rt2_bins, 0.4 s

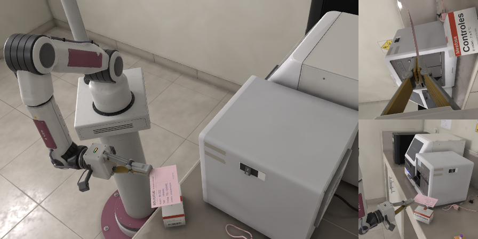R 129 -451 991, 88 -46 6, 5 -3 -100, 0. Camera 203 -1074 1777, 4 71 -70, 98 -15 -9

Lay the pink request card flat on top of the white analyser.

0 133 125 200 115 125 131 255
